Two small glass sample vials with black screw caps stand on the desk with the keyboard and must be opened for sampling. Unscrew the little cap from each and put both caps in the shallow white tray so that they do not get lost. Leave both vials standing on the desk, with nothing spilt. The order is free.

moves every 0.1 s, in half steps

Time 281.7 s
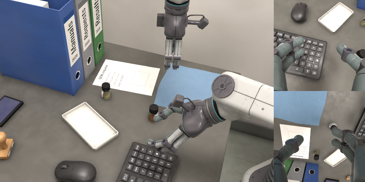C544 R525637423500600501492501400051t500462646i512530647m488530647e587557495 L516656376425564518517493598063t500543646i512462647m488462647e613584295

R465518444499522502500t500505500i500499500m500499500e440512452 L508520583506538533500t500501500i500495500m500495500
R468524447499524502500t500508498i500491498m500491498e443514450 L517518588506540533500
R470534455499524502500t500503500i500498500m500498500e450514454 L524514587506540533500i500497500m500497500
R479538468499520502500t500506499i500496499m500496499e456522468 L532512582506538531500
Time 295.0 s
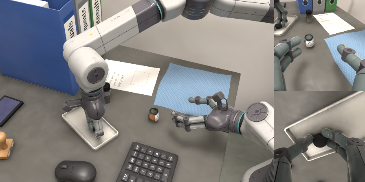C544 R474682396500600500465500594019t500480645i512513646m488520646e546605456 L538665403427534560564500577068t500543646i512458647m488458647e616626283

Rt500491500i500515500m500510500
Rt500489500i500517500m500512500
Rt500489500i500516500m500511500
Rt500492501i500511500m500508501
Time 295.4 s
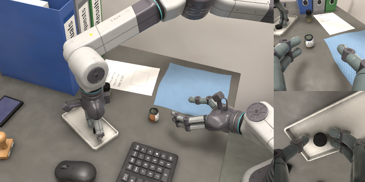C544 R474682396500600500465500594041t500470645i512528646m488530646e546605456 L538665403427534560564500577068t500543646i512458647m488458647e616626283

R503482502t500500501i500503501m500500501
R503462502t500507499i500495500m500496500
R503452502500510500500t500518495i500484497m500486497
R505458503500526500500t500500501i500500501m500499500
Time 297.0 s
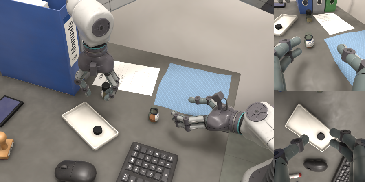C544 R476656410497600501598503482038t500472646i512527647m488527647e551589470 L538666403427534560564500577068t500543646i512458647m488458647e615626283

R510486540498604503500e508492523
R510486540497606505500e510496527
R510486543495606504500e512494527
R510486540495604504500e510492519
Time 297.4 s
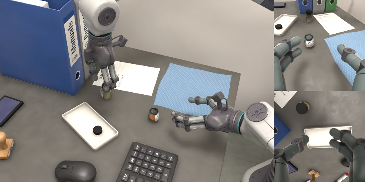C544 R477654419494600501557504418038t500472646i512527647m488527647e555586478 L538665403427534560564500577068t500543646i512458647m488458647e616626282

R511486538495602504500e511494520
R511490538495598504500
R506490533495588504500
R506488526495570504500 L503494499500500500500
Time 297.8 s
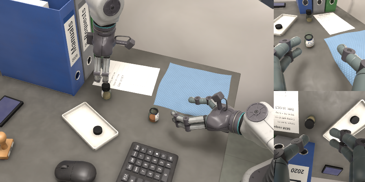C544 R478652427492600502488501401038t500472646i512527647m488527647e558583483 L538666403427534560564500577068t500543646i512458647m488458647e615626282

R510492531498546503500
R511496538499520502500
R508498530501504503500
R504498514
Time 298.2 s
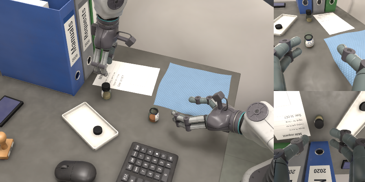C544 R479652435490599503467500406038t500472646i512527647m488527647e562583489 L538665403428534560564500577068t500543646i512458647m488458647e615626282

R503496499500500500500
hold
hold
R503510499 L498508503
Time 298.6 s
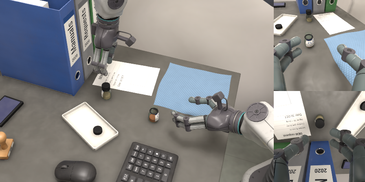C544 R479652435490599503467499406038t500472646i512527647m488527647e562583489 L538665403428534560564500577068t500543646i512458647m488458647e615626282

R503528499 L493522508
R501546498e484524491 L490536510
R499554497e483528490 L486544513
R501554498 L486542513e501548523
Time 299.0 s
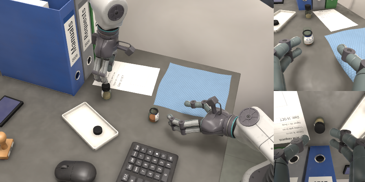C544 R479662434491600503467500406038t500472646i512527647m488527647e560587489 L535673405428534560564500577068t500543646i512458647m488458647e614632286

R503552499 L490538510e507556520
R503540499 L494528506e507548516
R503526499 L497520505e505534512
R503512499 L499510502499498502500e502520508
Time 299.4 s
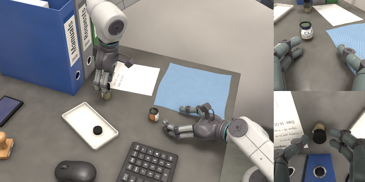C544 R479672434491600503467500406038t500472646i512527647m488527647e558590488 L533680407428534560564500577068t500543646i512458647m488458647e616642289

Le500506504
L504498500500500500500
hold
Rt500502500i500499500m500499500
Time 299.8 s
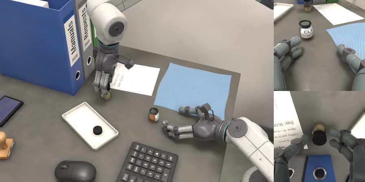C544 R479672434490600503467499406038t500472646i512527647m488527647e558590488 L533681407427534559563500578068t500543646i512458647m488458647e616643289

Rt500506500i500495500m500495500
hold
Rt500506500i500495500m500495500
Rt500506500i500495500m500495500
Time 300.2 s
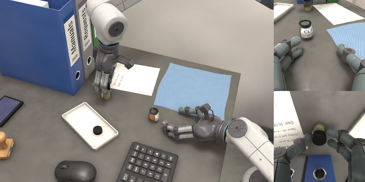C544 R479672434490600503467499406028t500478646i512522647m488522647e558590488 L533681407427534559563500578068t500543646i512458647m488458647e616643289

Rt500505500i500495500m500495500
Rt500506500i500495500m500495500
Rt500501500i500495500m500495500
Rt500508497i500495498m500494498
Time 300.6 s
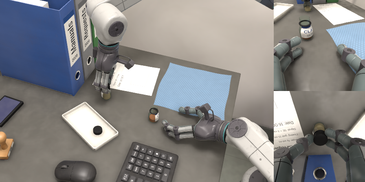C544 R479672434490600503467499406020t500481646i512518647m488518647e558590488 L533681407427534559563500578068t500543646i512458647m488458647e616643289

Rt500519491i500487494m500486494
Rt500530484i500480491m500479490
R503486499500498500500t500530484i500479491m500478490
R503474499i500479491m500477490
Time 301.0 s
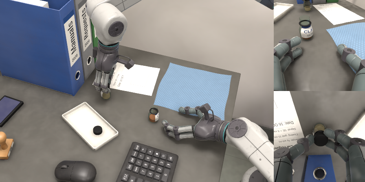C544 R479672434491600503468500405016t500484645i512516646m488517646e558590488 L533681407427534559563500578068t500543646i512458647m488458647e616643289

R503458499500496500500t500528485
R504448500500494500500
R505434498500490500500
R511426497502490501500
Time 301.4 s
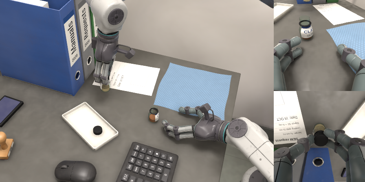C544 R479661434491600502472499404016t500484645i512516646m488517646e560586489 L533681407427534559563500578068t500543646i512458647m488458647e616643289

R534436485502488501500e509488508
R563462469500486500500e512494516
R582482461500486500500
R590490459500486500500
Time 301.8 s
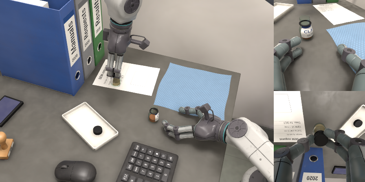C544 R490653429490599501482500402016t500484645i512516646m488517646e564583493 L533681407427534559563500578068t500543646i512458647m488458647e616643289

R591496457500488500500
R588498458501488498500
R588496458501488498500
R591496457498488499500e504500505
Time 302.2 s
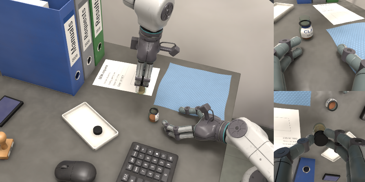C544 R509653420489599501491500400016t500484645i512516646m488517646e568581497 L533681407427534559563500578068t500543646i512458647m488458647e616643289

R588496458498488499500e502500504
R587496460501488498500e498494495
R578510464501488498500
R565534470500490500500
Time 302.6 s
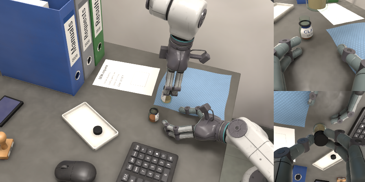C544 R528654411490599500500500400016t500484645i512516646m488517646e569581498 L533681407427534559563500578068t500543646i512458647m488458647e616643289

R540552481
R516560493498498499500
R504554498
R503546499
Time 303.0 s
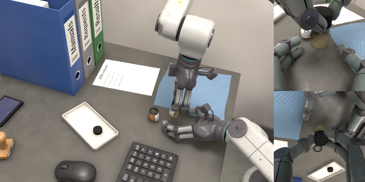C544 R532666409490599499503499400016t500484645i512516646m488517646e566582496 L533681408427534559563500578068t500543646i512458647m488458647e616643289

R503530499
R503520502
R502508501
hold
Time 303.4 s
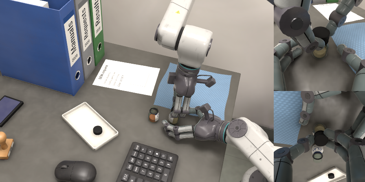C544 R533672409490599499503499400016t500484645i512516646m488517646e565583495 L533681407427534559563500578068t500543646i512458647m488458647e616643289

hold
R503500499t500525487i500481492m500478490 L500496500t500499500i500501500m500501500e501508503
R503502499t500512495i500491497m500490496 Lt500495500i500505500m500505500e503512502
R503502499t500499500i500500501m500500501
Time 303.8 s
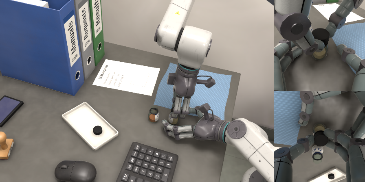C544 R532673409490599499503499400016t500484645i512516646m488518646e565583495 L533681408427535559563500578065t500542646i512459647m488459647e616644289

Ri500501500m500501500 Lt500495500i500505500m500505500
Rt500499500i500502500m500502500 Lt500495500i500505500m500505500
Rt500499500m500502500 Lt500495500i500505500m500505500
Rt500497500i500504500m500504500 Lt500495500i500505500m500505500
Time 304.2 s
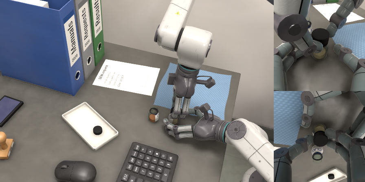C544 R532673409490599499503499400021t500481645i512519646m488520647e565583495 L533681408427534559563500578053t500535646i512466647m488465647e617644289

Rt500491500i500509500m500509500 Lt500495500i500505500m500505500
Rt500491500i500508500m500507500 Lt500495500i500505500m500505500
Rt500494500m500504500 Lt500495500i500505500m500506500
R503494499502504497500 Lt500494500i500505500m500506500
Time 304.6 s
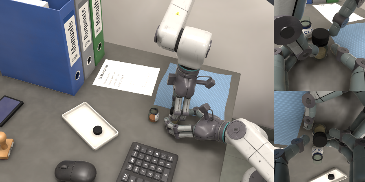C544 R532673409490599499503499400037t500472645i512526646m488527647e565583495 L533681408427534559563500578041t500530646i512471647m488471647e617644289

R502492497502508492500 Lt500494500i500505500m500506500
R502494497500510491500e490506490 Lt500494500i500505500m500506500
R501494498499512493500 Lt500494500i500505500m500506500
R501492498500512491500 Lt500494500i500505500m500506500
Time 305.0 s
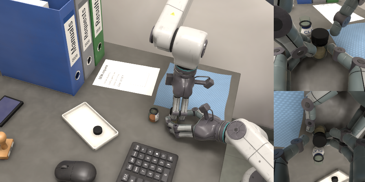C544 R532672408496600500495500400038t500472645i512527646m488527647e564584493 L532681408427534559563500578029t500523646i512477647m488477647e617644289

R504492498500510491500 Lt500499500i500505500m500501500
Li500505500
Lt500492498i500504499m500507498
Lt500479492i500511496m500516495
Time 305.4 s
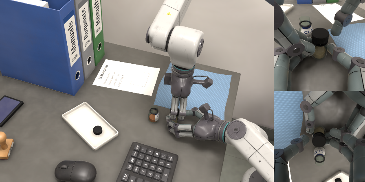C544 R533672408500600500491500400038t500472645i512527646m488527647e563584493 L533681408427534559563500578026t500523646i512480647m488478647e617644289

Lt500474489i500515494m500520493
Lt500477490i500516494
Lm500520493
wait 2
R500498500t500505500i500496500m500495500
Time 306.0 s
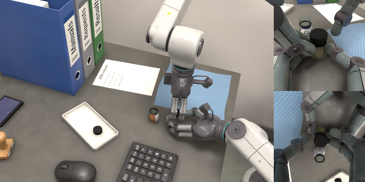C544 R533672408500600500491500400038t500472645i512527646m488527647e563584493 L533681408427534559563500578023t500520645i512480647m488478647e617644289

R498498499
Ri500496500m500495500
R501496498t500505500i500496500m500495500
R501496498i500496500m500495500
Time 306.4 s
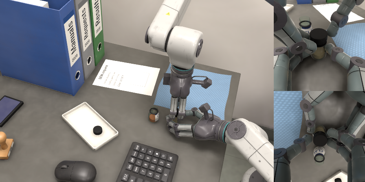C544 R532672408500600500491500400026t500478645i512522646m488521647e563584492 L533681408427534559563500578023t500520645i512480647m488478647e617644289

Rt500504500i500496500m500495500
Rt500504500i500496500m500495500
Rt500499500i500496500m500499499
Rt500499500i500496500m500500499
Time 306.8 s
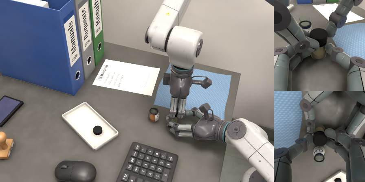C544 R532672408500600500491500400022t500479646i512517646m488519647e563584492 L533681408427534559563500578023t500520645i512480647m488478647e617644289

R503496499500498500500i500496501
R502498501500490500500i500496501
R502500501500482500500i500495500
R502500501500474500500t500501500i500498499
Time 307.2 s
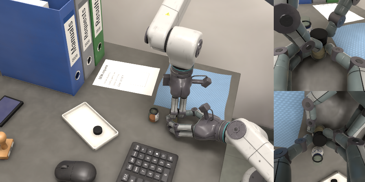C544 R532672408500600500501500400021t500479646i512514647m488519646e563584492 L533681408427534559563500578023t500520645i512480647m488478647e617644289

R502500501500466500500t500510497i500493497m500493498
R502500501500462500500t500515494i500489495m500489496
R502498501500462500500t500515494i500488495m500489496e494512499
R502498501500462500500t500517493i500486494m500487496
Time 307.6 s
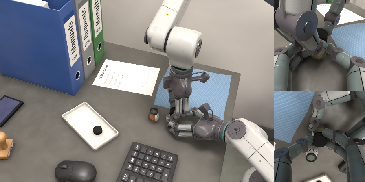C544 R532673408500600500528500404016t500482645i512513646m488518646e563585493 L532681408427534559563500578023t500520645i512480647m488478647e617644289

R500498500500460500500t500519491i500484493m500484494 Li500517494
R500496500500460500500t500522490i500483493m500482493 Lt500475488i500519492m500522491
R502496501500462500500t500524488i500481491m500480492 Lt500472487i500521491m500525491
R502496501499462502500t500527486i500478490m500478491 Lt500469484i500523490m500526489
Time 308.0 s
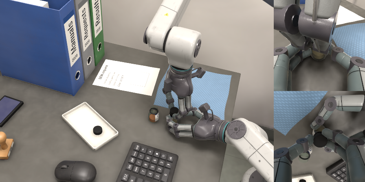C544 R532673408501600500555500416015t500483644i512513646m488517646e563586493 L532681408427534559563500578023t500520646i512481646m488479647e617645289

R502496501499460502500 Lm500526490
R500496500500462500500
R500496500502462501500e492508493
R500496500502460501500
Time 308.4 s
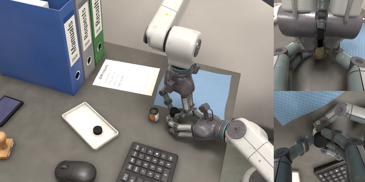C544 R532673409500600500576500435014t500483644i512511646m488518646e563587494 L532681408427534559563500578023t500520645i512481646m488479647e617644289

R500498500500464500500i500481491m500476490
R500498500500478500500
hold
hold
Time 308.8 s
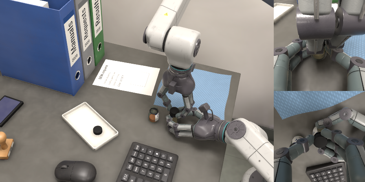C544 R531673409501600500585499447014t500483644i512511646m488518646e563588494 L532681408427534559563500578023t500520645i512481646m488479647e617644289

R500496500499472502500
R498496499499442502500
R498496499501418503500e492512493
R497494498502404501500
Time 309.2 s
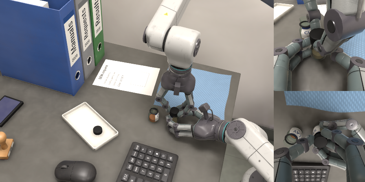C544 R531672409500600500600500491014t500483644i512511646m488518646e563589494 L532681408427534559563500578023t500519645i512481646m488478647e617644289

R497494498500394500500t500525487m500475489
R498494496499392502500
R498494496499392502500e493510496
R498492495499392502500
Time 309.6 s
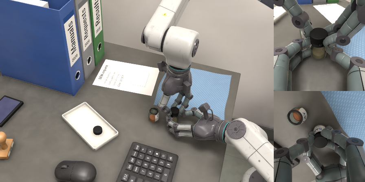C544 R530672408501600500576499565014t500483644i512511645m488518646e562590494 L532681408427534559563500578023t500519645i512481646m488478647e616644289

R498494495499394502500
R500494496499392502500
R501492494499394502500e492510493
R501492494499392502500e493512496
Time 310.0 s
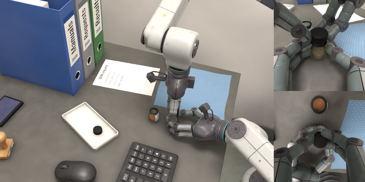C544 R530672407501600501506499600014t500483644i512511645m488518646e561592494 L532681407427534559563501578023t500519645i512481646m488478647e617644289

R503494495497394501500e495510497
R505496496497392501500
R505492496499394502500
R505492496499394502500e494508494
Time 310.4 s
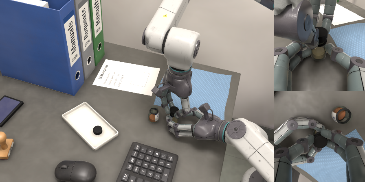C544 R531672407500600501432499574014t500483644i512511645m488518646e561593494 L532681407427535559563500578023t500519645i512481646m488478647e616644289

R506494497498394499500i500483492m500475488e495512497
R505494498498392499500
R505494498500392500500
R507494499499390502500e497506498 Lt500471485m500527489
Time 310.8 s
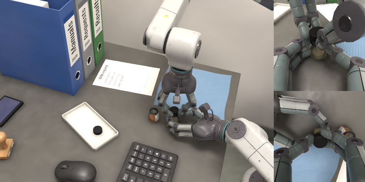C544 R531672406500600501400500502014t500483644i512511645m488518646e561594494 L532681408427535559563500578022t500519645i512481646m488478647e616644289

R506494501500392500500
R505494503500400500500e497510498
R503490502500420500500
R503488502500450500500
